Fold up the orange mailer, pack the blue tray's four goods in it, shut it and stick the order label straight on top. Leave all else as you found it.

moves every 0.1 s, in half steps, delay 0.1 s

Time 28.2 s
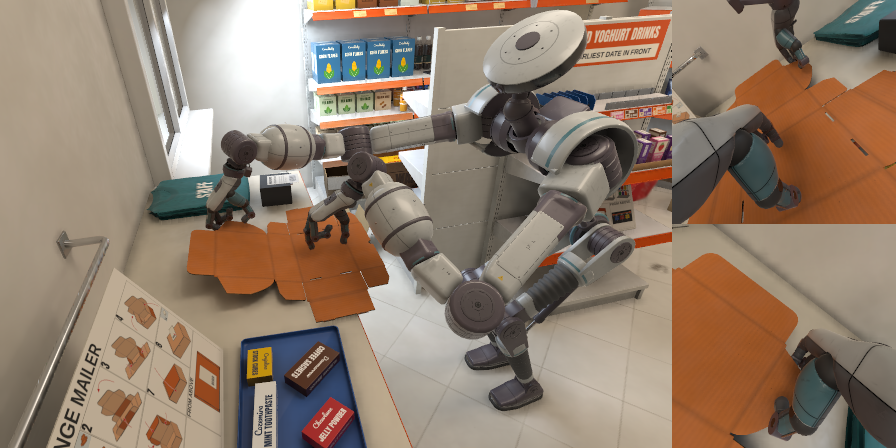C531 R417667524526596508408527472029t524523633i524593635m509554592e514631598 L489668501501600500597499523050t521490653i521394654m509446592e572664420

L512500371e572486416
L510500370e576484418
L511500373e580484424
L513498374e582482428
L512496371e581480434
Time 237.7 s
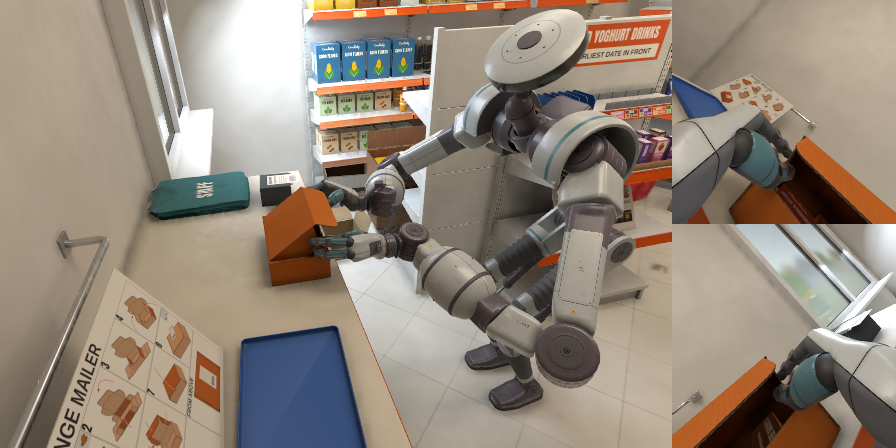C531 R473653527423511437437470571008t525546654i530581658m506568656e556679649 L486653474405512528530530591007t524456653i531423658m506435653e615676397

Rt499499500m500502500 Lt499501500m500498500
Rt499495500i500501499m500505500 Lt499505500i500499499m500494501
Rt497490499i500500497m500509499 Lt498510500i499493498m500489501
R498502499t498489499i499501496m500511499 L499502502t498511500i499490497m500487501
R502500501t498489500i499503497m500511500 L504500502500500500500t499511500i498492496m500487501
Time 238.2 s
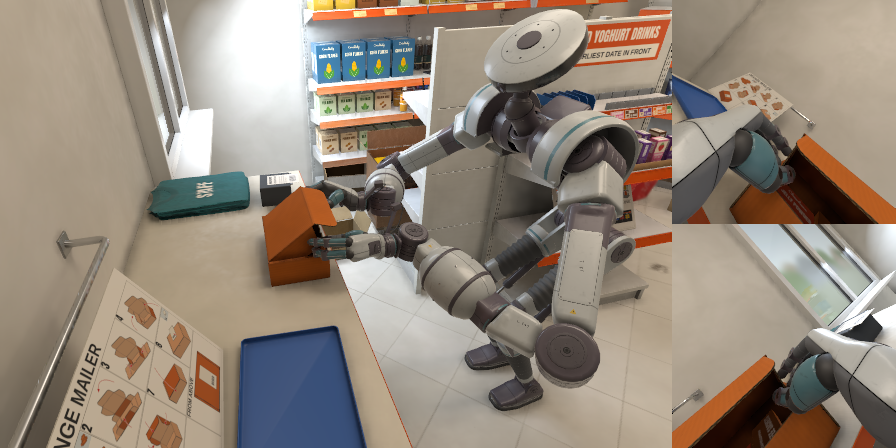C531 R473653527424512436436470571018t523541654i531585656m506574655e556679650 L485653474405513528531530590018t523462653i531418657m506428653e614676397

R515494506i499504498m500508500 L515494501t499506500i498495496m500490501
R528490512 L530486499t499502500i499500499
R536484516e510492521 L541482499t500499500i500503502m500498500
R536482521i500498501e510488525 L543484495
R528482533i500497502e514482534 L539482482t500499500
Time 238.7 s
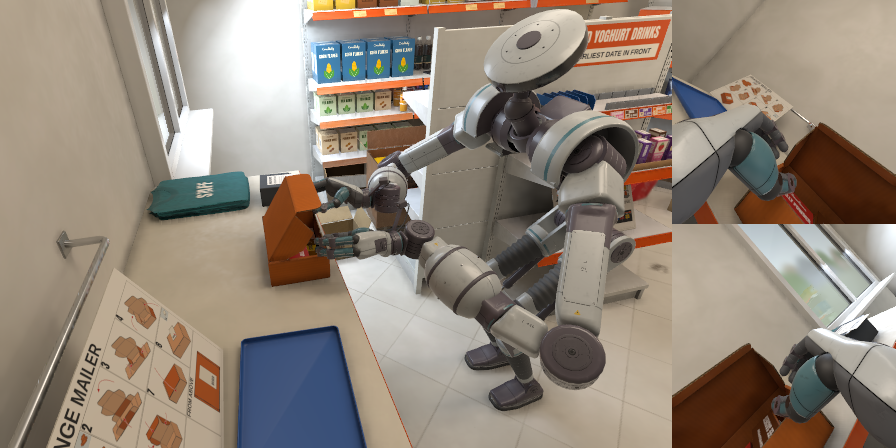C531 R478651529424513436435470570037t521530654i529589653m506586654e557678652 L491651474405513528531530590038t521471653i529411654m506414655e617675395

R516480547e518474548 L535480466e537466463
R504474563e522458563 L530474446e546452454
R495474567e524450566 L522474435e552448452
R491484547 L512480455
R495494518 L503494481
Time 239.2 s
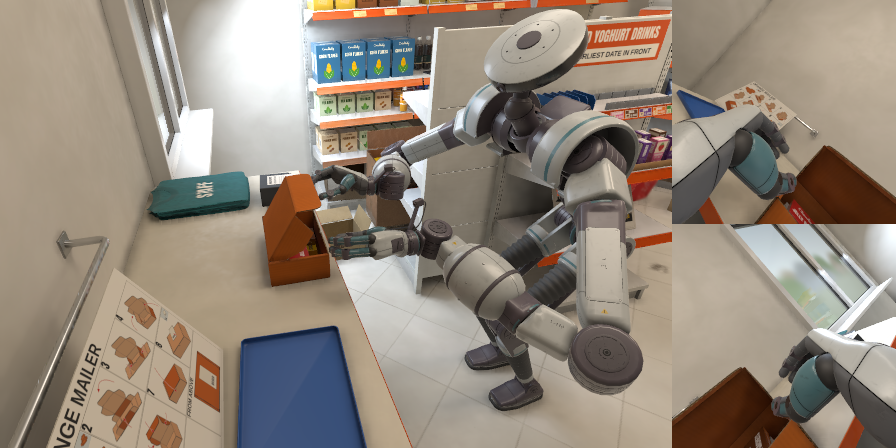C531 R481645541424513436435470570036t521530654i529586655m506586654e562670665 L499645464405513528531530590036t522470653i530414655m506414654e627666386

hold
R498500499
hold
hold
R485472503523490490500t500499500i500501500m500501500 L485494486486514479500t500502500i500498500m500498500
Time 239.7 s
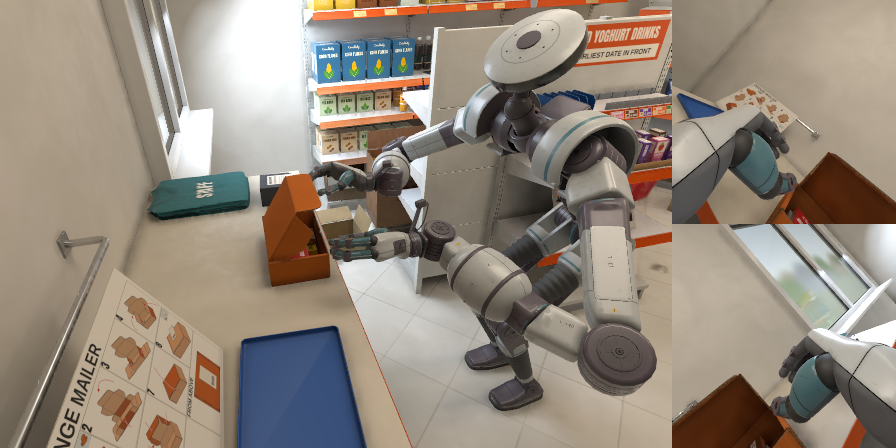C531 R481644544424513436435470570036t521530654i529586655m506586654e563668667 L499644462405513528531530590036t522470653i530414655m506414654e629665384

R469444504546480481500t500497500i500503500m500503500e468394544 L468490470472528459500t500505500i500495500m500495500
R464422509557476477500 L462480460466534449500t500508500i500492500m500491500
R468430506558476476500 L465486464466534449500t500510500i500490500m500490500
R466430505556476475500 L464484466467534450500t500511500i500489500m500489500e498384465
R464432504556476475500 L463486467467534450500t500511500i500489500m500490500
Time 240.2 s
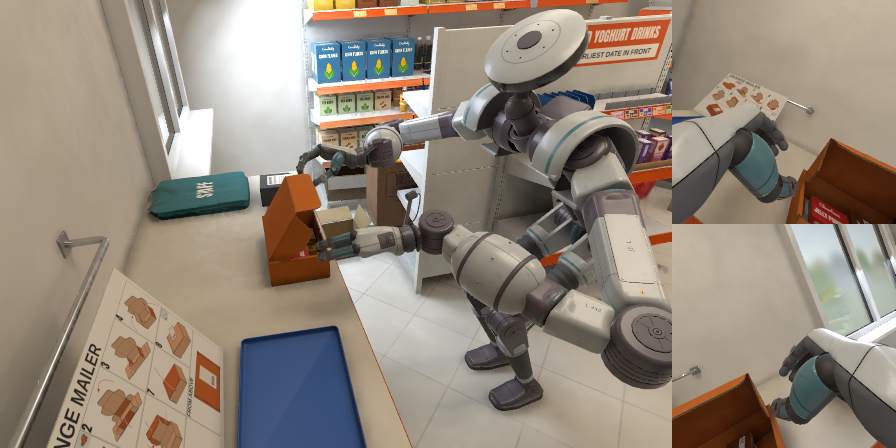C531 R475634545437545436422460548041t521527654i529589655m506589654e556647675 L493644457421547540558534574053t521478653i530405655m506405654e631643375

R464432504555476476500 L461484466466534449500t500511500i500489500m500490500
R465430502558476476500 L460486468466536449500t500511500i500490500m500489500
R469436486555476476500 L457486469467536447500t500510500i500492500m500491500
R479448458547478479500 L456488471465536446500t500506500
R488468427540482483500 L454492476467540450500
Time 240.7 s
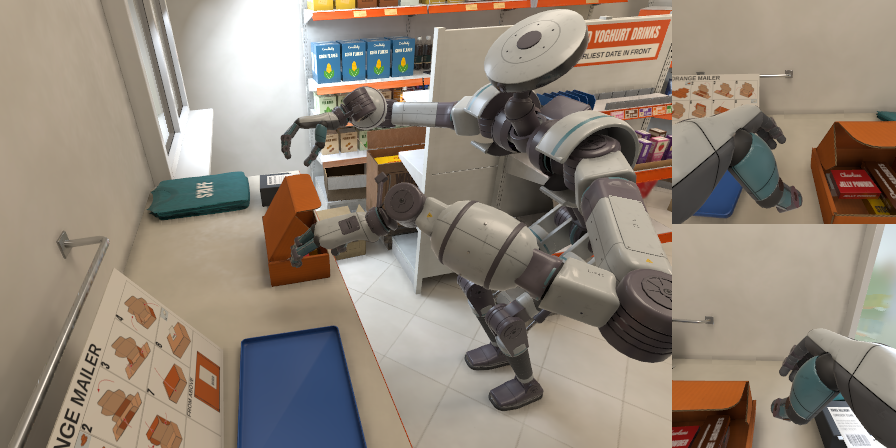C531 R467618545462582458408463511042t521527654i529589655m506589655e543624670 L485643448463585538588518544087t521495653i530388655m506388655e621623373

R498480402537486485500 L451498482472544459500
R505486390534486486500e418454375 L448512487486550475500
R508488385531488487500e428448369 L444524496505560491500
R507488386531488489500e439448370 L441534506521564502500
R507490386531488489500e450450371 L438538515529564506500
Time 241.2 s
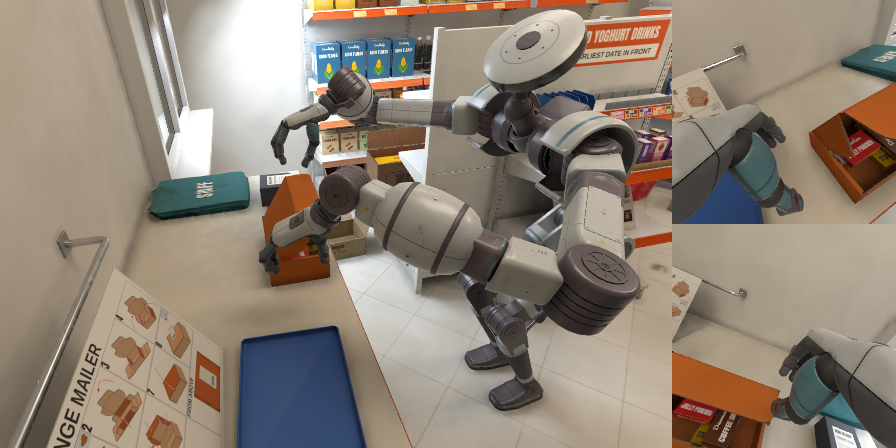C531 R467614523480596483403478489042t521527654i529589655m506589655e523613640 L474644444504596528600495501092t521498653i530386655m506386654e599617381

R505498399522490491500 L435546525532558499500
R502504418 L435548539536552491500
R503512434 L444550552533542488500
R503514437500500500500 L459544558522528491500
R505512442e492494451 L476536555511514497500
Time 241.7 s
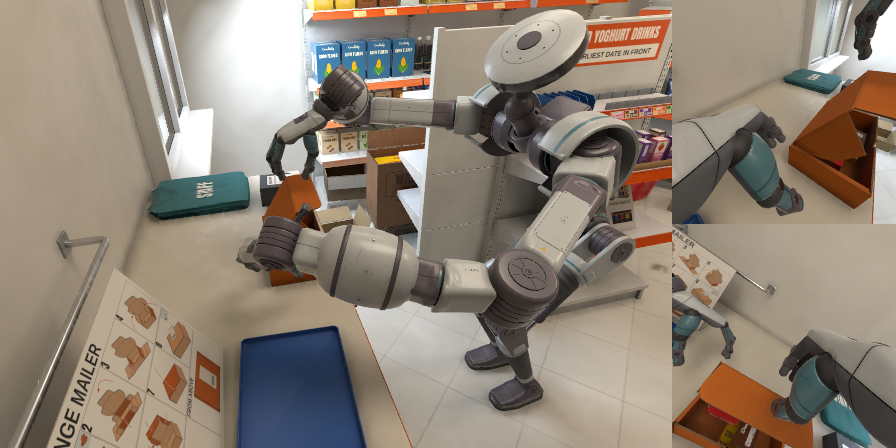C531 R469614499487599497403486479042t521527654i529589655m506589655e514605614 L459655453526584548588499453092t521498653i530386655m506386654e577629399

R505506464e496496473 L490530551
L495526545500500500500
hold
L497504510
R498500499
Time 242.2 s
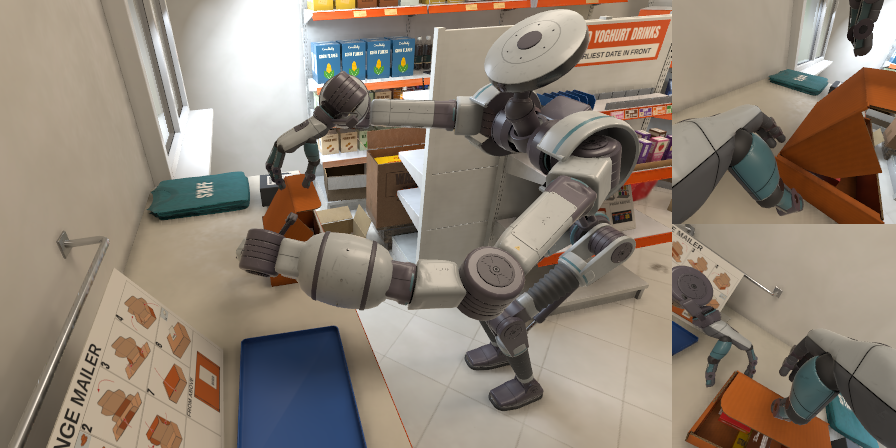C531 R469615492487599498403486479042t521527654i529589655m506589655e513605607 L456662465531581550585500447092t521498653i530386655m506386654e570634407

hold
hold
hold
hold
hold
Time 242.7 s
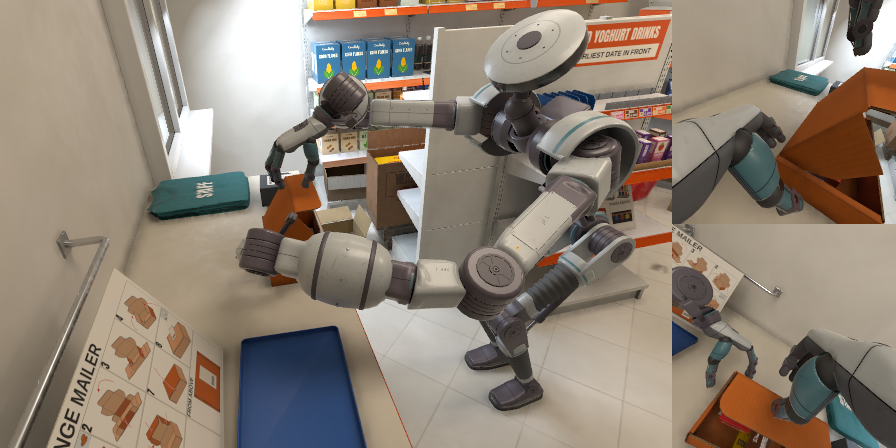C531 R469615492487599497403486479042t521527654i529589655m506589655e513605607 L455662465531581550585500447092t521498653i530386655m506386654e570634407

R500502500 L500502500
hold
hold
L499500502
hold
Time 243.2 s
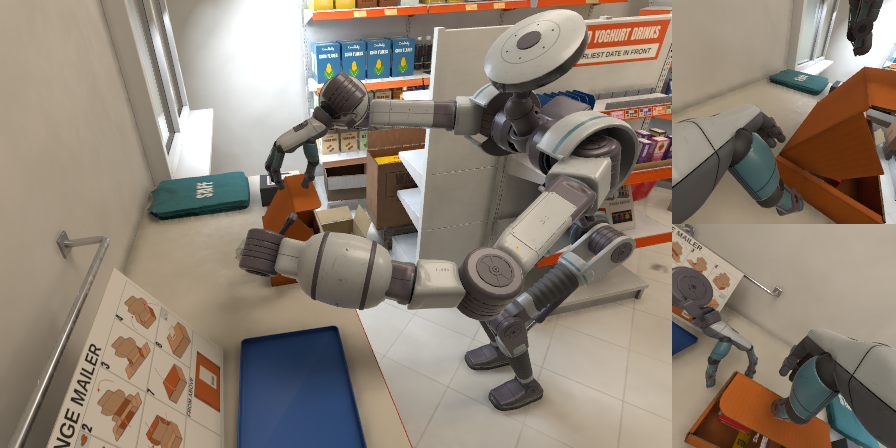C531 R469615492487599497403486479042t521527654i529589655m506589655e513605607 L455662465531581550585500447092t521498653i530386655m506386654e570634407

hold
R501512498 L503504504e505496496
R501528498499500502500 L506510510
R505538498497500505500 L509512514502500501500
R511536501497500510500 L509514514
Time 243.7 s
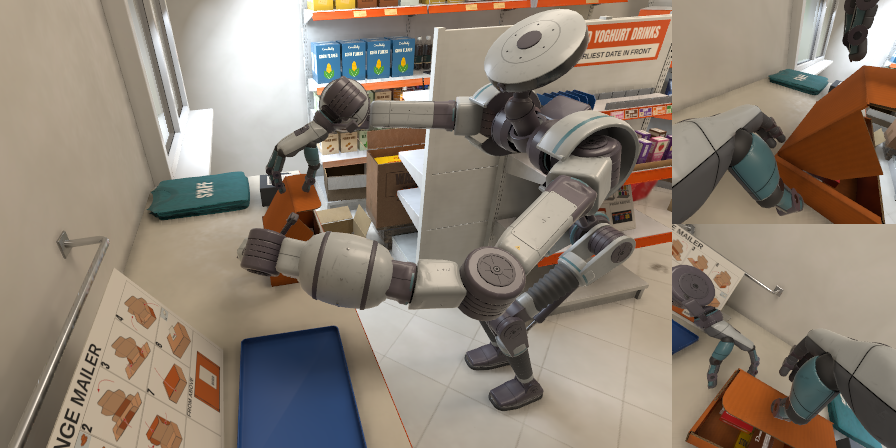C531 R469619491486599497403485479042t521527654i529589655m506589655e513607607 L456663466531581550585500447092t521498653i530386655m506386654e570634406

R517532502498500513500 L504508509
R521530504497500514500
R521530504496500516500
R520532506496500516500e505518525
R518534505494500520500
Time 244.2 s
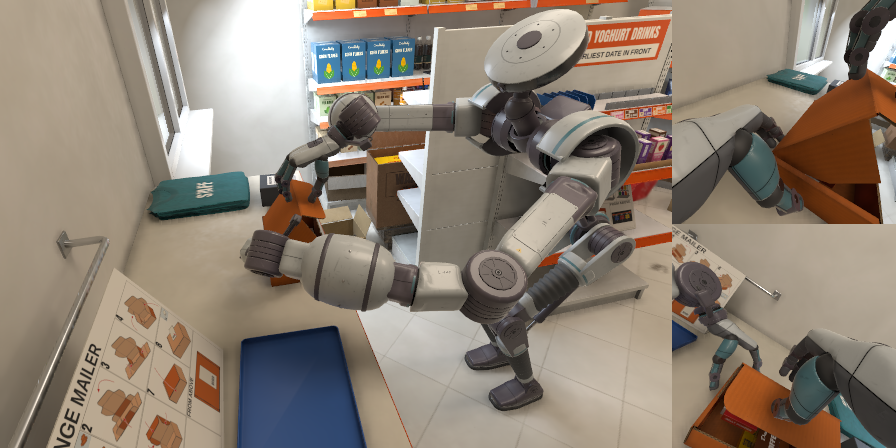C531 R473626492474596494406473480042t521527653i529589655m506589655e514613612 L457664468531581550585501447092t521498653i530386655m506386654e571636406

R516534504494500524500
R514538503495500527500t500499499 L500502500
R513538502495500527500
R508538502493500526500
R506540501494500524500t501500500e507528513
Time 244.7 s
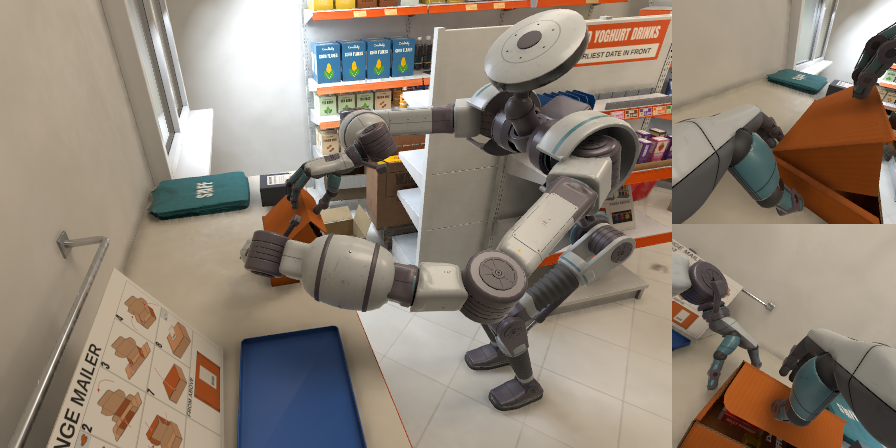C531 R477634493454588490414453481043t521526653i529589655m506589655e515619617 L457665468531581550585501447092t521498653i530386655m506386654e571636406

R506540501496500521500
R506540501497500519500t501501501
R506542501495500518500
R506540501495500518500
R508540502496500516500t501502500e505524503
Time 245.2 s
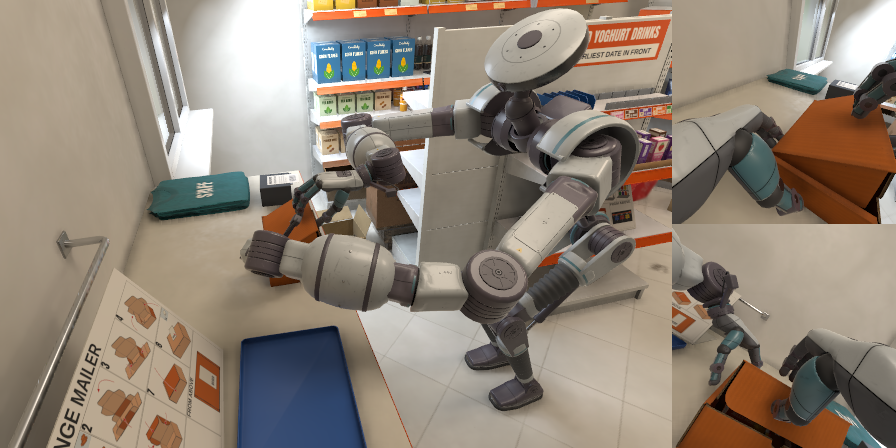C531 R479643493440579486423438484043t521526653i529589655m506589655e517627619 L457664468530581550585501448092t521498653i529385655m506386654e571636406

R508538502498500513500 Li501501500
R502526501502502496500
R497510501507502474500
R495498502510500458500e495476493
R496496503510500454500
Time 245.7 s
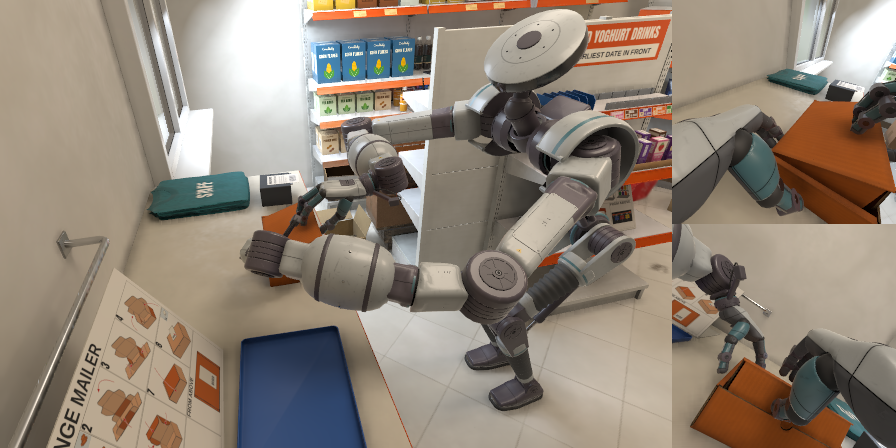C531 R481649494444582488420443483042t521527653i529589655m506589655e517630620 L457664468530581550585501448092t521498653i530385655m506386654e571636406

R501494503510500454500e492472489 Li500502500
R504496500510500454500t500499500
R506498501510500454500
R506500501510500454500e493484478
R508506502509500457500m500496499
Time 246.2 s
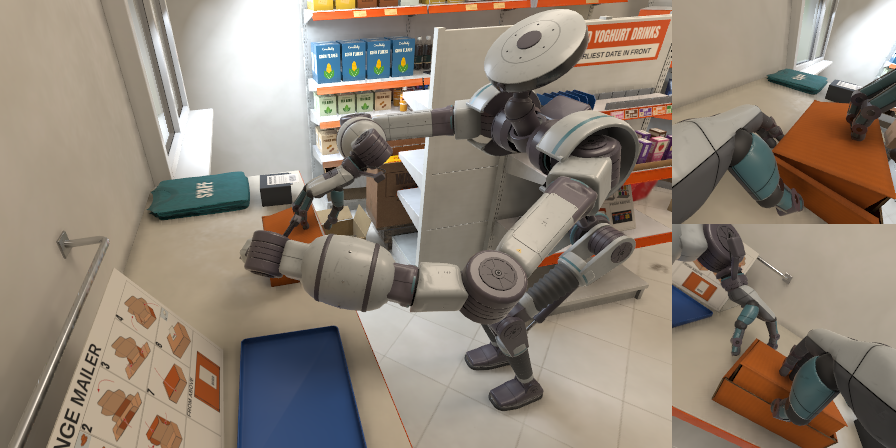C531 R483649494481598496404481479043t522527653i529589655m506592655e516625616 L457665468531581550585500447092t521498653i530386654m506386654e571636406

R513514502508500463500
R513522502506500471500m500496499
R510520503504500479500
R506518501502500487500m500500501
R504516502
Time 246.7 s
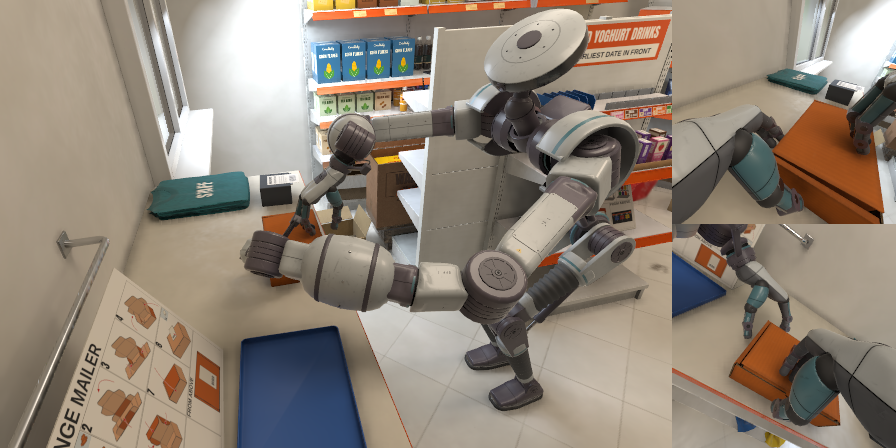C531 R486652495507600501403507479042t522527653i529590655m506588654e515625612 L457665468531581550585501447092t521498653i530386654m506386654e571636406

R502512501i501498499m500501500 Li501500500
hold
Ri501498500
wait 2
R500476500i500499500e496480495 L501478485i499501500m500501500
R496452503t500504500i499496500m500496500e495468497 L502458470t500496500m500505500
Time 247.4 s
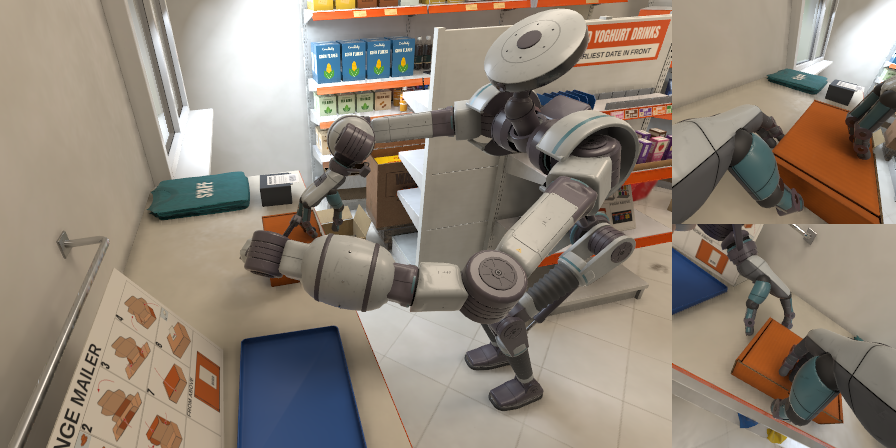C531 R487654495508600501403508479042t522527653i530589655m506589654e515626612 L457665468531581550585500447092t521498653i530386654m506386654e571636406

R482438518t500507500i499493500m500493500e498466513 L504442462498500499500t500492500m500508500
R464444535497500501500t500510500i500495500m500490500e504476531 L508442466495498502500t500490500m500510500
R446454558493500501500t499504500i500495500m500496500e510484550 L518442487482486509500t500489500m500510500
R435456565488500501500t500503500i500496500m500496500e515490564 L529440504471476517500t500490500m500510500
R430458570488502501500t500499500i500499500m500500501e517492567 L539434516466470523500t500490500m500511500
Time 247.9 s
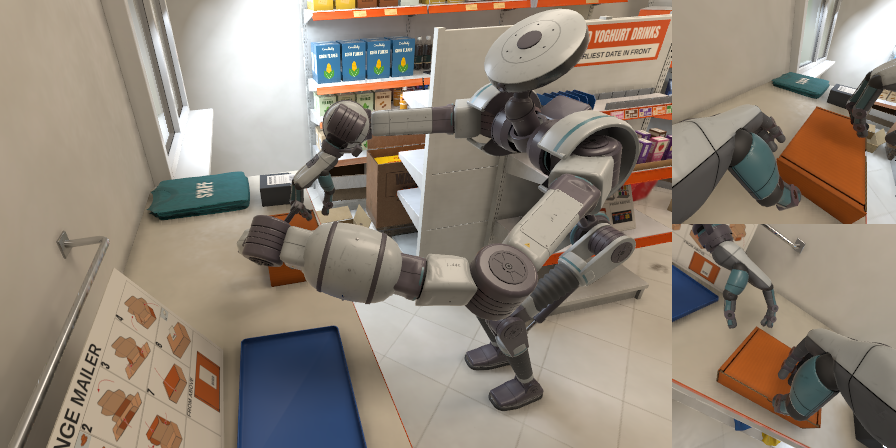C531 R480641501508600499403508478025t522535653i530582655m506580654e515619618 L458652460527584547587499451075t521488653i530387654m506397655e574629401

R433456569487502503500t501508498i500495498m500497499e518494561 L541434517463468524500t500491500m500511500
R430458570487502503500t500501500i500499500m500499500e519492559 L541438517464468522500t500492500m500511500
R430460570488500501500t500501500 L535444516467472521500t500492500m500505500
R429462569488500501500t500508498i500495499m500496499 L521464511479482514500t500491500m500505500
R429462567487500503500t499499500i500500501m500501500 Lt500499499i500505500m500502499
